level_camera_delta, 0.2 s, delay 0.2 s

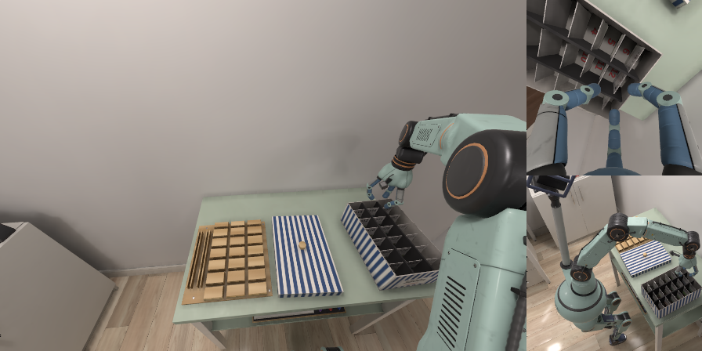R 436 478 442, 1 100 -2, -12 2 99, 45, tips 0 -31 146, 27 15 147, -26 15 146. Base. Camera 622, 0 64 77, 100 0 0

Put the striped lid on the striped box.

R389499456500505501501t500500500i500500500m499501500 B500500500
